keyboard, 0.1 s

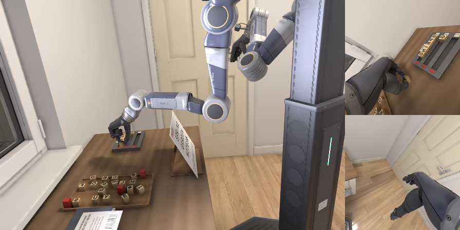R 328 216 1304, 0 100 0, -46 0 89, 96, tips 15 -12 123, 21 106 124, 4 106 125, -13 107 122, -28 104 102. L -271 462 991, -9 100 0, 90 8 -42, 7, tips 15 -31 124, 16 -60 125, 7 -45 63, -10 -41 57, -22 -41 51. Base. Camera 550, -4 34 94, 99 10 0

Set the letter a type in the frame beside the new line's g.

L> d1 f1 w28 q3 j1 x7
